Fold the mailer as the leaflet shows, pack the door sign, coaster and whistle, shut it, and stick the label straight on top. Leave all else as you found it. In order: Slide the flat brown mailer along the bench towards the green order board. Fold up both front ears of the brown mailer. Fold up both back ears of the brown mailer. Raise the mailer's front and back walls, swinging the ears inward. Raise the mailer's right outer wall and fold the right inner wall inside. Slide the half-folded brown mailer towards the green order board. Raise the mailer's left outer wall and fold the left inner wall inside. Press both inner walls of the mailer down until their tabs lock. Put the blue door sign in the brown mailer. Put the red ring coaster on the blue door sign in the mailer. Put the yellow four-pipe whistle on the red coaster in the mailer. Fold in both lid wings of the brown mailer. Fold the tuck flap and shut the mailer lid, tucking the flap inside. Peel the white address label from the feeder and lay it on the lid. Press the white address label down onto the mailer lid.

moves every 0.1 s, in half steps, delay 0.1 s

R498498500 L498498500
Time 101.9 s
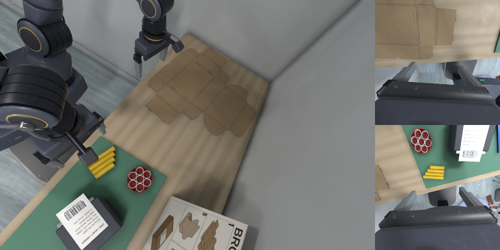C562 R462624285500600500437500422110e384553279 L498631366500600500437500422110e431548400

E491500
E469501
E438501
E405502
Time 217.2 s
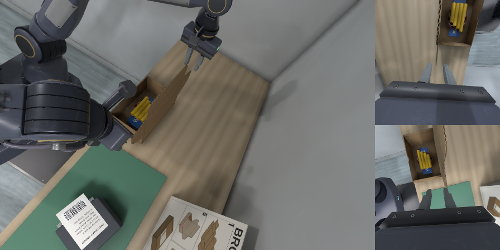C562 R485617296521593531581502441030e395568271 L532618363498600497415500552029e457573380

R508500493
R498496501499500498500
R496498500
hold
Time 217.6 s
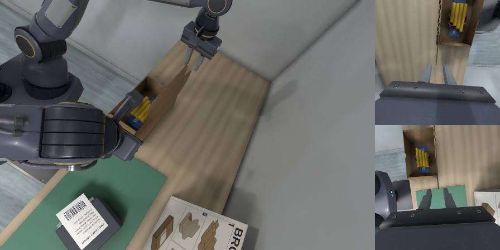C562 R489618293520592533585500448030e399571270 L532618363498600497415500552029e457573380

R498504501 L497504499
R502526510 L494528502
R504548520 L493552505500498500500
R506548519 L495552504
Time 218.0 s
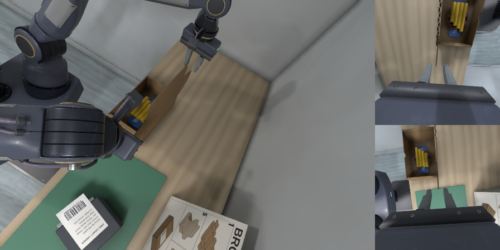C562 R489621293520592533585500448030e399571270 L532620363498600497415500552029e457573381

R506536515 L496536501
R500518506 L496518500
hold
R497496499
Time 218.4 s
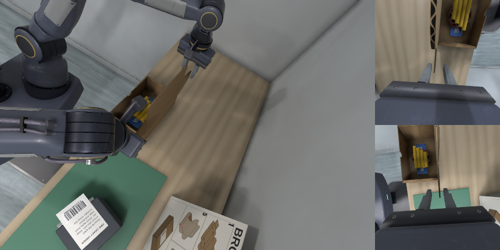C562 R491629297520592533585500448030e401572270 L531629364498600497414500552029e456572382

R497498499500500500470 L497496499500500500471
hold
L497498499
hold
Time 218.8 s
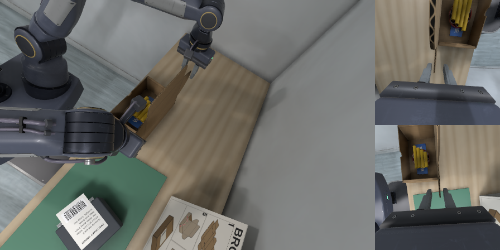C562 R491629297520592533585500448021e401572270 L531629364498600497414500552029e456572382

R498498501
R498498501
hold
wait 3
L497498497
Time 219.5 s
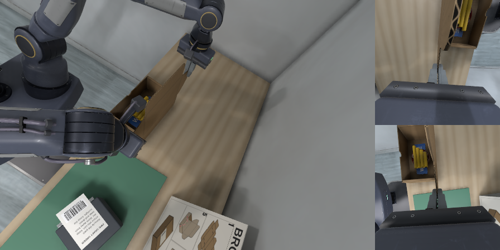C562 R491629296520592533585500448002e401572270 L532629364498600497414500552002e456572382

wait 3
Re505508485 L495498498
Re507514474
Re506516472
Re507516474
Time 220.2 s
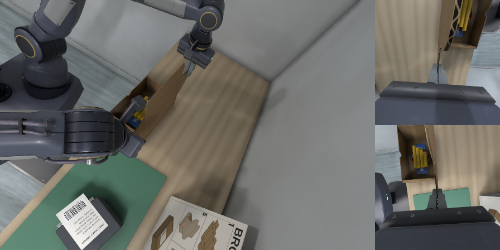C562 R491629296520592533585500448002e401573267 L531629364498600497414500551002e456572382

R493498505502510499500 L491498499500490500500
R487498510501526497500 L484498504499476498500
R482498514500536496500 L479498506499466496500
R482498516500538496500 L476498505499460496500
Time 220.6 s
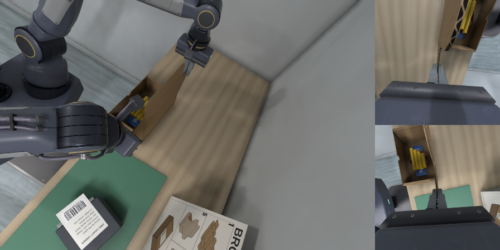C562 R489629297525592529578499437002e399572264 L530629364500600496409501541002e454570383

R484498515500538496500 L478498504499460498500
R483498517500538496500 L477500503497460499500e474484500
R484500519500538496500 L475500501497460499500
R486500519500538496500 L475498501499462498500
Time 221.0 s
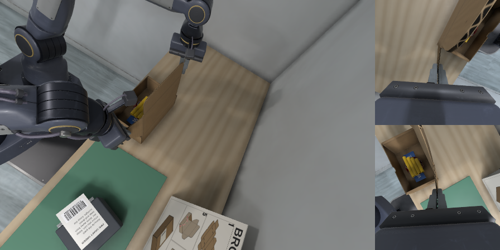C562 R486629301535592520557497418002e391566268 L525629366503600494401503512002e448567385

R488500520500540496500 L476500499497462499500
R490500519500540496500 L478500498497460499500
R491500521500538496500 L477500496497460499500
R491500521500536496500 L477500496497462499500
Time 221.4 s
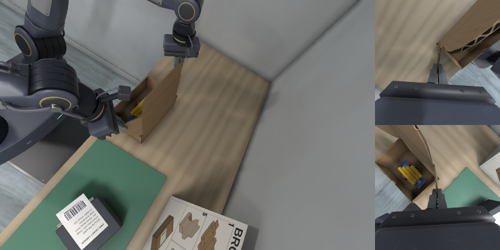C562 R484630305542591509530496405002e386562275 L521630366506600493402504483002e442563387

R491500521500538494500 L476500494497462499500
R493500520500538494500 L478500494497462499500
R497500520500538494500 L478500494497462499500
R499500520500538496500 L479500491497462499500
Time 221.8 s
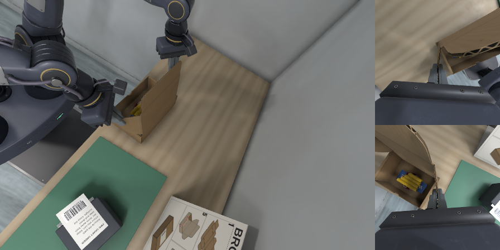C562 R482630309545589497501495400002e384560283 L517630365509599492411504455002e437561389

R499500520502538495500 L480500488496462500500
R499500520502538493500 L480500488496462500500
R501500519500536494500 L482500488496462500500
R503500518500538494500 L482500488496464500500
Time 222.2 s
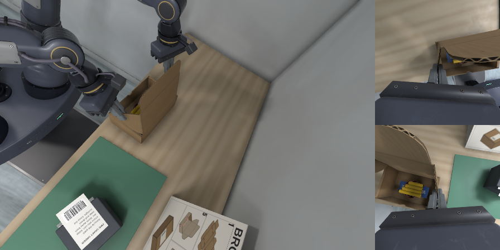C562 R483631313546588484473497404002e385560292 L513631363512599491428503431002e433560391

R503502518502538493500 L484500487496462500500
R505500517502536493500 L484500487496464500500
R498506516497528486500 L484504491491472493500
R488514513489514477500 L479514502486486480500
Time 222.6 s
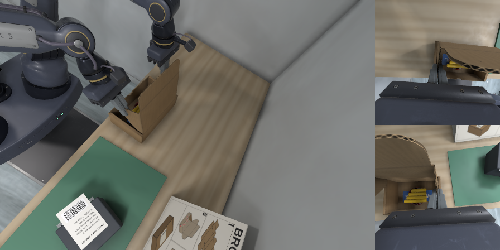C562 R484631317543586473447500415002e388562302 L510631360515598491449500414002e430559392

R479520513482506471500 L476518510483496472500
R478522511481502469500 L478520511482500471500
R481524507482500471500 L482522509485500472500
R483524507482500471500e473508558 L483522507485500474500
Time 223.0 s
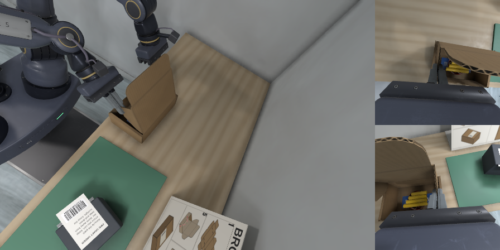C562 R480636320559571462444502417002e382561312 L506636362536591478452498412002e419559404

R485522506483500474500e478514558 L485520506486500475500
R488520507485500478500 L487518505487500479500
R493512503490500485500 L493510503493500488500
L496502500498500494500
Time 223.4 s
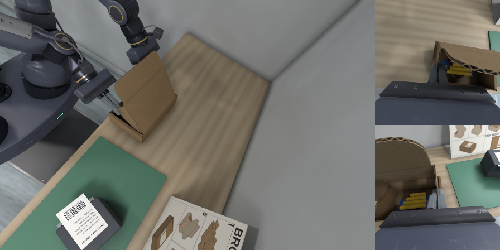C562 R478640321570555455444503417002e376564324 L504641363551580469452497413002e410561413

R497500499
R497500499499500498500
hold
L497498499501500502518
R498498501
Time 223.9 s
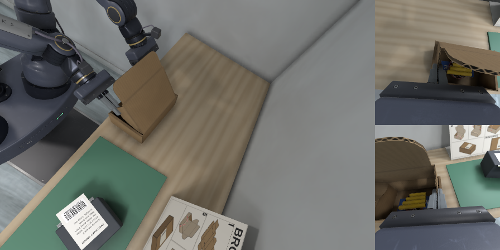C562 R478641321571554454444503417002e376564326 L504641363552579468452497413002e409561414

hold
hold
hold
hold
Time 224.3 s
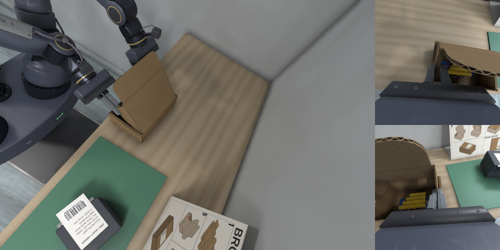C562 R478641321571553454444503417002e376564326 L504641363551580468452496413020e410561413

hold
L483478507502502499500
L464444518504508500500
L453428523508518503500
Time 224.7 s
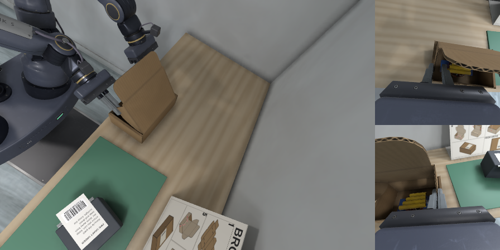C562 R478641321571553455445503417002e376564326 L500635365550580468449498414020e405563418

L455432516511528506503
L461442511514532507500
L465446510514532507505
L466448507514532507500e504512520
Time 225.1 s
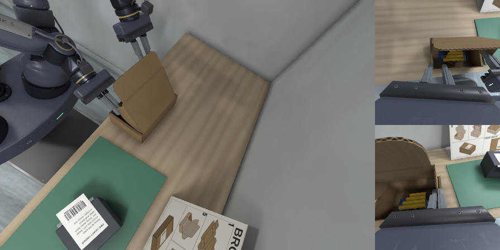C562 R478641321571553454445502417002e376564327 L493623368541585466434502425025e400566424

L470452505513532506503
L474454500513532506500
L478460489512532508504
L485466478514532507500
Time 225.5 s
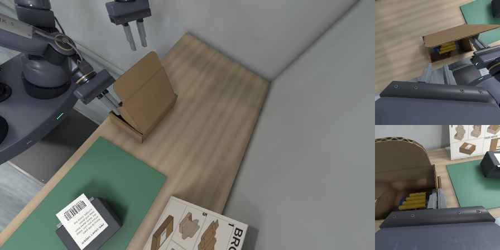C562 R478641321571553454444502417002e376564327 L486612369526590467416505446032e403568426

L491474471514532507505
L495478465514532507500
L498480462513532506504
L500480461513532506500
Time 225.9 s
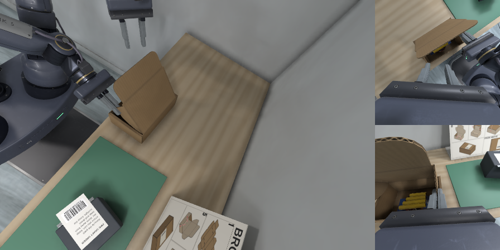C562 R478641321571553454444502417002e376564327 L485607362514595471405505469041e410563418

L500480461514532507505
L500482461512530508500
L499484460511532506506
L501486459513532506500
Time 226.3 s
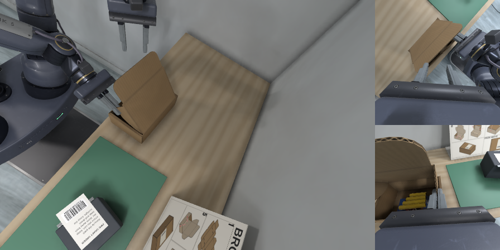C562 R478641321571553454444502417002e376564327 L486603353502598479400501493052e418559405

L505490459513532506505
L510496460513532506500
L512502459513532506507
L514506458514530507500
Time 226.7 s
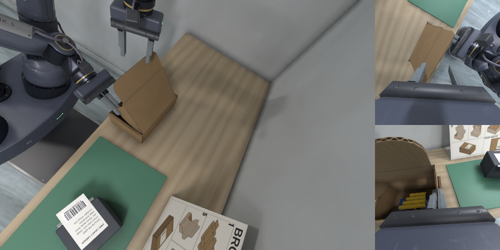C562 R478641321571553454444502417002e376564327 L488603344494599489402496518064e426558391

L516510459513530506506
L517514457511532506500
L519514456513532506505
L518522458513528506500
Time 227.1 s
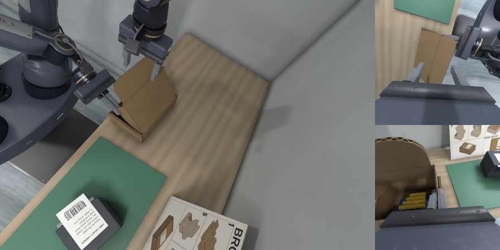C562 R478641321571554454444502417002e376564327 L492605336488599500408489537075e433559379

L514536464511526506500
L496542484506518504500
L471544509503508501500
L459540523
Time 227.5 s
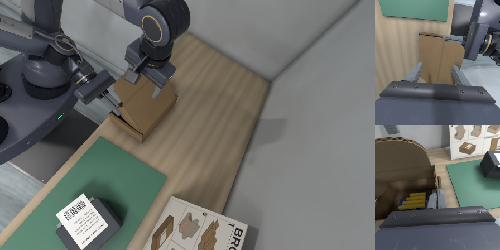C562 R478641321571554454444502417002e376564327 L493613331484598509416482551075e439562369

L466542518
L480544510499500498500e484492513
L491544504
L497538499495500493500
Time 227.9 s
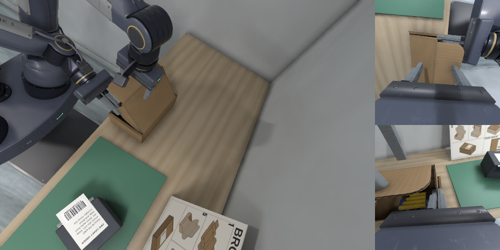C562 R478641321572553454445503417002e375565327 L488622334485599509416483551075e434560375

L503532497492500484500
L503520497492500484500
L501508497
hold
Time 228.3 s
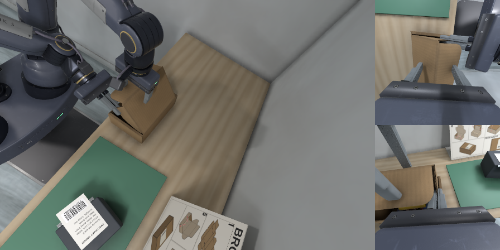C562 R478641321571553454445503417002e376564327 L488628334493600504415492552075e431559379

hold
R497496499500500500518
hold
hold
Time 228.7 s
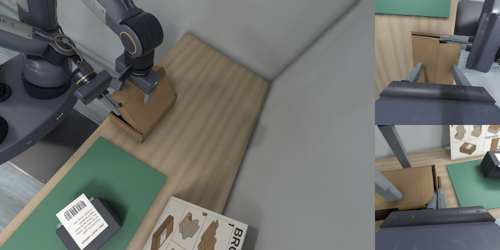C562 R478641321571554455445503417002e376564327 L488628334493600504415492552075e431559379

hold
hold
R498500501
R498500501500500500504
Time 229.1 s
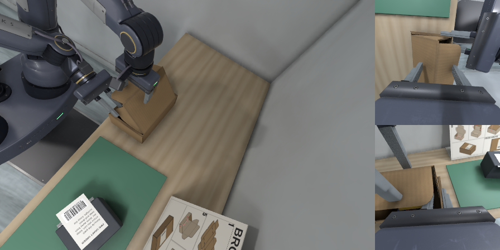C562 R478641321571553454445503417019e376564326 L488628334493600505415491552075e431559379

R481488506500496500500
R455470511499488503507 L499500498
R449466503497480508500
R466480484496472512506
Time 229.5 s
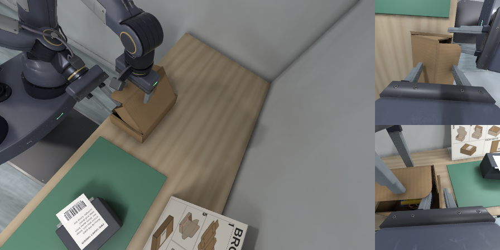C562 R472637323573554459450501413030e371562323 L488628334493600505415491552075e431559379

R479492469497468514500
R482494466497466514507
R481494469496466512500
R481494469496466512506
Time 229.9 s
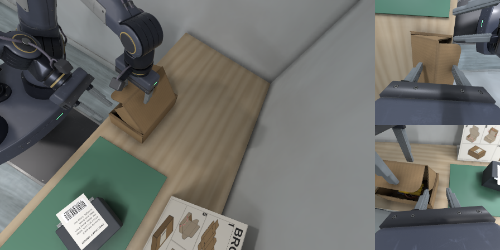C562 R468635317576561475473495404043e365556307 L488628334493600505415491552075e431559379

R485496474497466514500
R494500479499466513507
R501504487496466512500
R505508491496466512507
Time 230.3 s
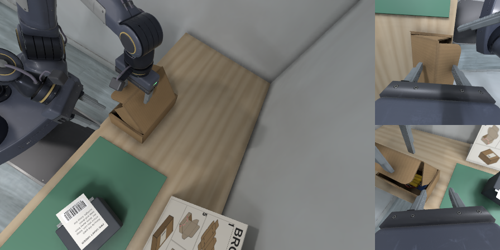C562 R466635311573568494499492400056e361554290 L488628334493600505415491552075e431559379

R509510496496466512500
R513510499496466512506
R515510500496464512500
R515512500494464513507
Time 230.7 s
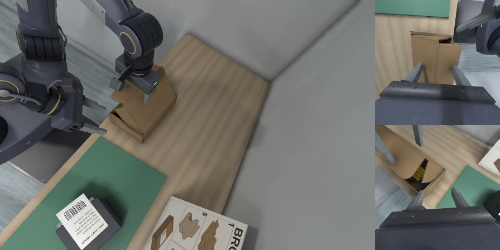C562 R468637311567574510525490404069e365556280 L488628334493600505415491552075e431559379

R515512500494464513500
R515514500496466512507
R515512500497466514500
R513512501497464514506
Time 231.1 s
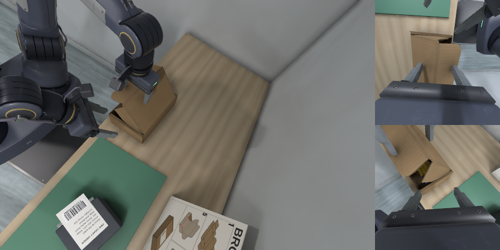C562 R472640311554581523550491414083e373559271 L488628334493600505415492552075e431559379

R513512499496464512500
R514514499496464512507
R515514500498466512500
R515516500498466512503
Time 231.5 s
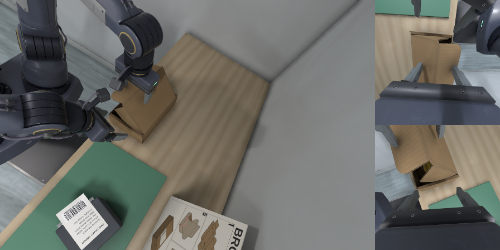C562 R476643311538586534572495431096e384565263 L488628334493600505415492552075e431559379

R518526508496470510500
R521540522497476508500
R518542523498486505500
R507532512499494503500
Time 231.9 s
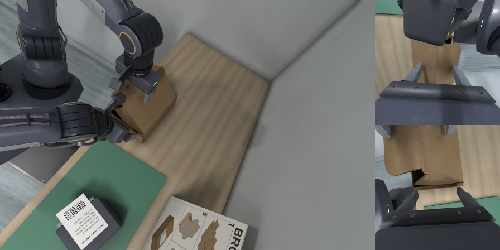C562 R480650314524589539585500447099e396572261 L488628334493600505415491552075e431559379

R501518502
hold
hold
L498508501494500491500
